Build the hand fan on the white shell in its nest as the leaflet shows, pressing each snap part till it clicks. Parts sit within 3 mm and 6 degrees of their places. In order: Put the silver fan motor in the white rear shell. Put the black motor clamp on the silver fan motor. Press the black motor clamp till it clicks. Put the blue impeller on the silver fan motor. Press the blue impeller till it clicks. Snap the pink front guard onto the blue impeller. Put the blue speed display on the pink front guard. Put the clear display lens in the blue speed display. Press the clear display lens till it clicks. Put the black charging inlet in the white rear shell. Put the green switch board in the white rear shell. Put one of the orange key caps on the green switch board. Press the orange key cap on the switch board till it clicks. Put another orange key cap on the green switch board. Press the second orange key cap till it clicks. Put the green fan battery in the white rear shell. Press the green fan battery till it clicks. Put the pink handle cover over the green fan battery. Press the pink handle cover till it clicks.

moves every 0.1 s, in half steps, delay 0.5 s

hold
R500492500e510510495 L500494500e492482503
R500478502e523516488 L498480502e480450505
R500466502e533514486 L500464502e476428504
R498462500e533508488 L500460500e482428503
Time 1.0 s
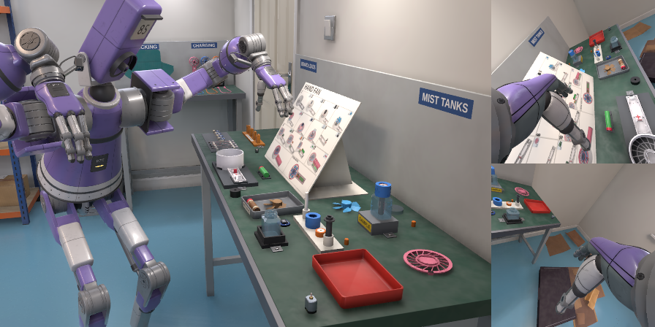C518 R412566470500600500564500423096t515488623i521606624m504606625r487607622e329551475 L518572596500600500436500577096t515512623i521394624m504394625r487393622e468552674

R500470498e527504492 L502470498e488442501
Re520510495 Le492466501
hold
L500500500
R500500500
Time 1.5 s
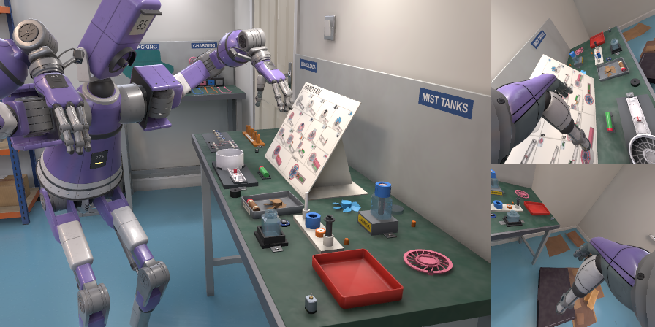C518 R411561470500600500564500423096t515488623i521606624m504606625r487607622e333553473 L518567597500600500436500577096t515512623i521394624m504394625r487393622e465544675

hold
hold
Ri499500500m500493500r500499500
Ri497500500m500467494r500480501
Ri495500500m501445473r501448487
Ri495500500m502450457r502438457
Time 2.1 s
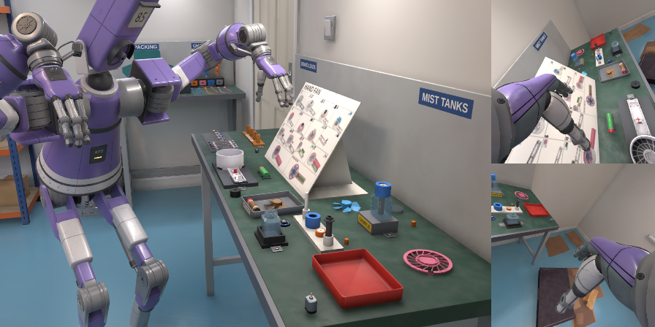C518 R412558470500600500564500423096t515488623i521606624m504606625r487607622e337554472 L518564596500600500436500577096t515512623i521394624m504394625r487393622e463536675

Rm502474461r502460447
hold
Rm500498493r501499487
Rm500499495r500500495
Rr500500497
hold
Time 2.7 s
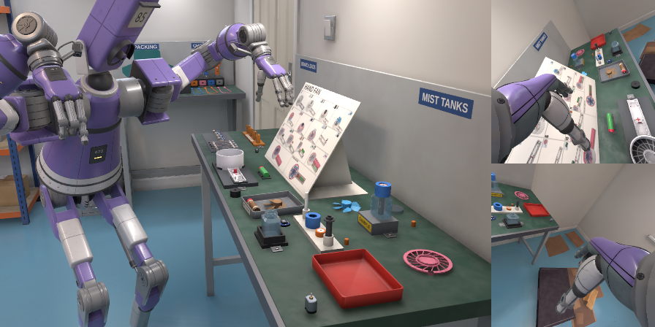C518 R412558470500600500564500423075t515488623i516605624m505551599r488553606e337554472 L518564596500600500436500577096t515512623i521394624m504394625r487393622e463536675

hold
hold
R502504504504498500500
R503508508508494499500
R505510512512492499500
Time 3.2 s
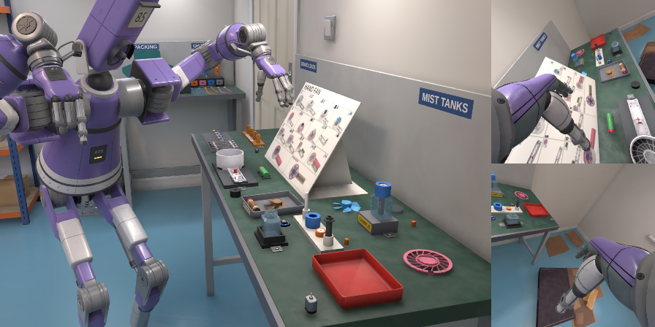C518 R412558470500600500564500423072t515488623i515605624m506543575r490540567e337554472 L518564596500600500436500577096t515512623i521394624m504394625r487393622e463536675

R505512516514490497500e492506501
R507516520518488495500e486506503
R506518526524486496500e480502505
R508516531528484494500e480504505
R508514537533484490500e482510505
R507510541539482487500e480516505
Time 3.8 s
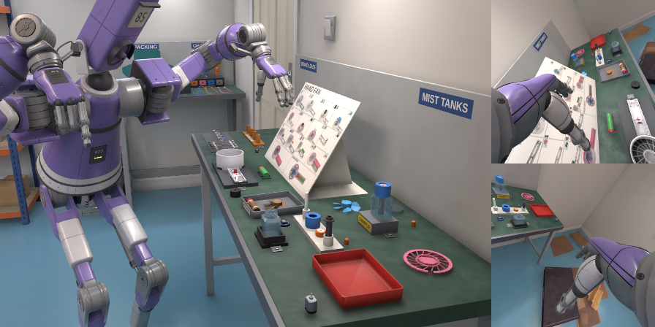C518 R412560472500600506567504426072t515488623i515605624m506543574r490540566e337555472 L518564596500600500436500577096t515512623i521394624m504394625r487393622e463536675

R507504545543482485500e478512506
R507494547547484483500e471510508
R509484547550488479500e469508510
R507474545556490476500e471512510
R506460536560494472500e469512512
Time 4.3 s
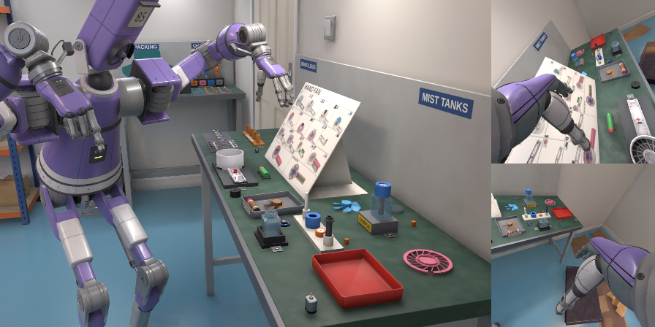C518 R414564481504595530576516438072t515488623i515605624m506543574r490540566e333557473 L518565596500600500436500577096t515512623i521394624m504394625r487393622e463536675

R506446526564498468500e465512514
R505432512566504466500e463510516
R502420494568510467500e461510517
R500410474573518465500e461506519
R496404448577524463500e460506521
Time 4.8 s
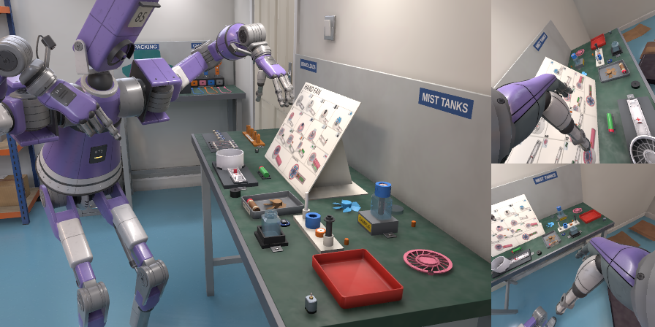C518 R416559494513572569587525457072t515488623i515605624m506543574r490540566e326560474 L518565596500600500436500577096t515512623i521394624m504394625r487393622e463536675

R489406419579530463500e458506523
R481414392581536465500e458504525
R474424376580540467500e460502525
R469434392576538469500
R472444436572530475500
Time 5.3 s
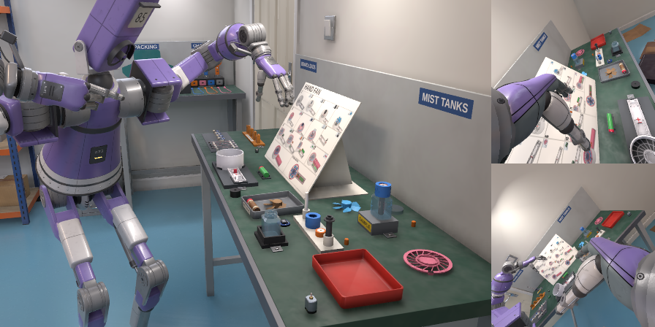C518 R418537494534514593591521464072t515488623i515605624m506543574r490540566e317562478 L518564596500600500436500577096t515512623i521394624m504394625r487393622e463536675

R485458483569520483500
R498478500573514493500
R512504477582514502500
R519536423602514505500
R523576371628516507500
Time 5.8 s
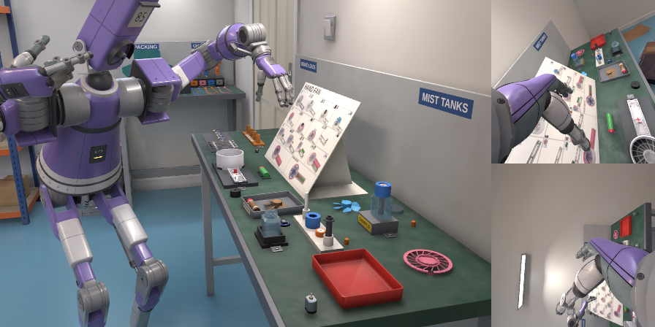C518 R413515467553444564584525451072t515488623i515605624m506543574r490540566e308562484 L518564596500600500436500577096t515512623i521394624m504394625r487393622e463536675

R524622351642516510500e528526478
R519654373645514514500e534528476
R505678400651516514500
R462654415642528508500
R411612418626544501500e487480507
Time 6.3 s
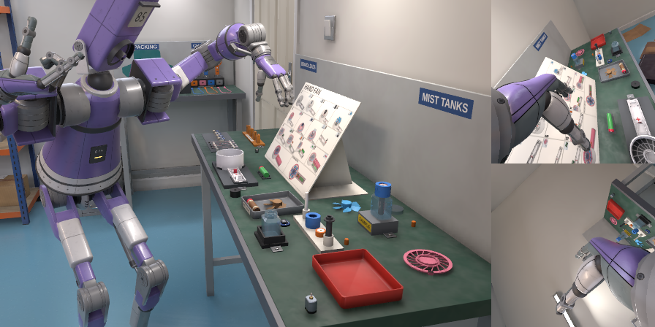C518 R415514454557418499578555471072t515488623i515605624m506543574r490540566e302562489 L518564596500600500436500577096t515512623i521394624m504394625r487393622e463536675

R373568423605556493500e473464518
R360544438591562486500e466466524
R357538454585566482500e468474526
R358532470580568479500e470478526
R363526485572568477500
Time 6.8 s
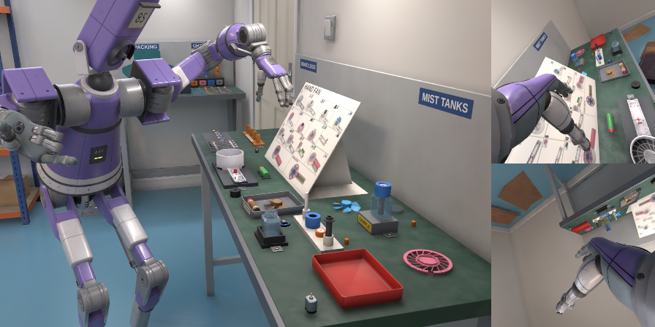C518 R413554422553484417574557536072t515488623i515605624m506543574r490540566e308567484 L518564596500600500436500577096t515512623i521394624m504394625r487393622e463536675

R372520497566566474500
R383518508562562472500
R391516517558562472500e474490526
R402514521552558473500e478498525 Le502504498
R410512526548556473500e478502523
